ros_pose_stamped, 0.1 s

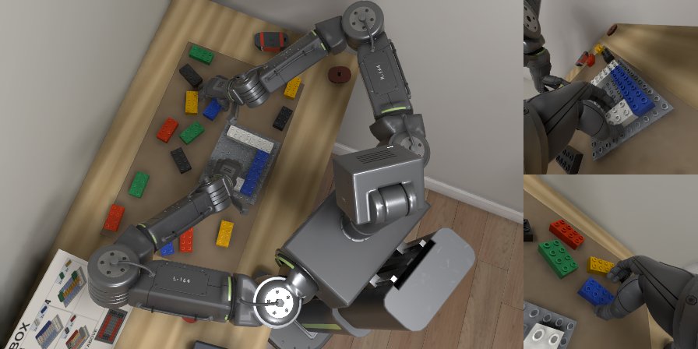R 524 -99 51, 0 0 -100, 98 19 0, 51, tips 13 8 104, 20 71 105, 6 71 105, -8 34 55, -18 33 50. L 344 24 38, 0 0 -100, -36 93 0, 27, tips 13 -19 104, 20 -58 105, 5 -59 105, -9 -36 47, -18 -35 42. Base. Camera 137 322 1346, 12 -27 -96, -73 -67 10
right_pose: {position: {x: 0.5237, y: -0.0987, z: 0.0508}, orientation: {x: -0.637, y: -0.771, z: 0.001, w: 0.002}}
right_gripper: {position: 0.0506}
right_thumb: {thumb_x: 0.0131, thumb_y: 0.0075, thumb_z: 0.1043}
right_index: {index_x: 0.0204, index_y: 0.0705, index_z: 0.1050}
right_middle: {middle_x: 0.0058, middle_y: 0.0710, middle_z: 0.1055}
right_ring: {ring_x: -0.0084, ring_y: 0.0343, ring_z: 0.0552}
right_little: {little_x: -0.0176, little_y: 0.0333, little_z: 0.0500}
left_pose: {position: {x: 0.3436, y: 0.0244, z: 0.0378}, orientation: {x: 0.181, y: -0.983, z: 0.001, w: 0.001}}
left_gripper: {position: 0.0269}
left_thumb: {thumb_x: 0.0126, thumb_y: -0.0188, thumb_z: 0.1042}
left_index: {index_x: 0.0200, index_y: -0.0580, index_z: 0.1053}
left_middle: {middle_x: 0.0055, middle_y: -0.0585, middle_z: 0.1049}
left_ring: {ring_x: -0.0089, ring_y: -0.0361, ring_z: 0.0467}
left_little: {little_x: -0.0184, little_y: -0.0351, little_z: 0.0425}
base: {forward: 0.0000, left: 0.0000, turn_left: 0.000}

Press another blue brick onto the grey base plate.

right_pose: {position: {x: 0.5232, y: -0.0958, z: 0.0324}, orientation: {x: -0.644, y: -0.765, z: 0.002, w: -0.002}}
right_gripper: {position: 0.0397}
right_thumb: {thumb_x: 0.0131, thumb_y: 0.0135, thumb_z: 0.1043}
right_index: {index_x: 0.0204, index_y: 0.0646, index_z: 0.1050}
right_middle: {middle_x: 0.0058, middle_y: 0.0658, middle_z: 0.1055}
right_little: {little_x: -0.0182, little_y: 0.0333, little_z: 0.0493}
left_pose: {position: {x: 0.3432, y: 0.0243, z: 0.0364}, orientation: {x: 0.182, y: -0.983, z: 0.001, w: 0.001}}
left_gripper: {position: 0.0122}
left_thumb: {thumb_x: 0.0152, thumb_y: -0.0338, thumb_z: 0.1008}
left_index: {index_x: 0.0190, index_y: -0.0496, index_z: 0.1034}
left_middle: {middle_x: 0.0045, middle_y: -0.0515, middle_z: 0.1029}
left_ring: {ring_x: -0.0090, ring_y: -0.0363, ring_z: 0.0464}
left_little: {little_x: -0.0181, little_y: -0.0351, little_z: 0.0424}
base: {forward: 0.0000, left: -0.0001, turn_left: 0.000}
